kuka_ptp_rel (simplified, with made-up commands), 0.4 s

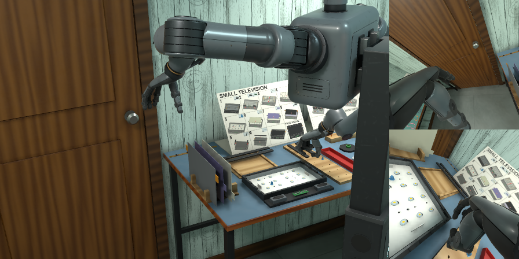R joints -40 42 -19 95 -21 -12 64, 268 -397 64, 0 1 -100, 99 -12 0, 10, tips 17 28 107, 26 65 109, 6 44 75, -13 40 66. L joints 84 86 -87 118 -116 54 -117, 529 199 437, 0 1 -100, -100 0 0, 96, tips 17 13 122, 29 -106 123, 6 -107 125, -18 -107 121. Torso joints 900. Base. Camera -432 1310 968, 56 -73 -39, -81 -59 -5

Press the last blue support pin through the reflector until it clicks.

R: PTP_REL {A1 1.10, A2 3.03, A3 3.23, A4 -11.43, A5 4.04, A6 12.46, A7 -2.14}
R: GRIP(10.9)
